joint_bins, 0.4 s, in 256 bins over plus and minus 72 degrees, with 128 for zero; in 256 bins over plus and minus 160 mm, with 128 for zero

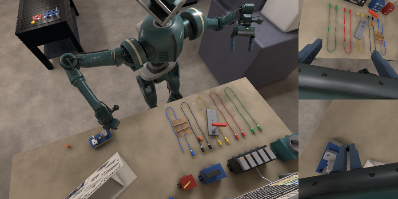R joints 58 115 -84 119 -90 63 -122, 226 -514 99, 1 0 -100, 79 61 1, 8. L joints -11 60 53 133 -80 91 10, 343 339 322, 58 -45 -68, -42 -88 23, 110. Torso joints 485. Base. Camera 667 -466 1025, -45 22 -87, 56 83 -7

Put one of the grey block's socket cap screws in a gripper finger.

127 133 120 112 138 121 106 0 128 128 128 128 128 128 128 255 128 128 128 128
